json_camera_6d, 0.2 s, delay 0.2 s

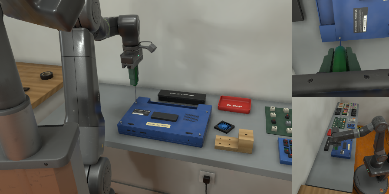R -47 -68 1121, 5 88 47, -33 46 -83, 24. Base. Camera 1438, -5 -88 -47
{"arm": {"position": [-0.047, -0.068, 1.121], "rotation": [0.942, 0.111, -0.316, -0.331, 0.458, -0.825], "gripper": 0.024}, "base": [0.000, 0.000, 0.000]}

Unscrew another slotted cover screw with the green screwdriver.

{"arm": {"position": [-0.046, -0.067, 1.125], "rotation": [0.940, 0.113, -0.321, -0.336, 0.461, -0.821], "gripper": 0.000}, "base": [0.000, 0.000, 0.000]}
